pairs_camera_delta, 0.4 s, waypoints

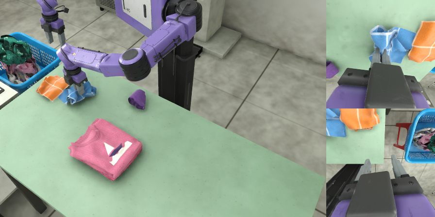R -510 -319 1448, -4 70 71, -92 -30 24, 60. L -374 -79 1356, 0 65 76, -79 -47 40, 8. Base. Camera 1835, 0 -65 -76

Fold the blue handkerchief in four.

R: position x=-4 y=+11 z=-9 rotation rx=-6.6 ry=-0.6 rz=-4.0 | L: position x=-6 y=-11 z=-7 rotation rx=+0.0 ry=-2.1 rz=-2.4 grip=-4 | base forward=+0 left=+0 turn_left=+0.0
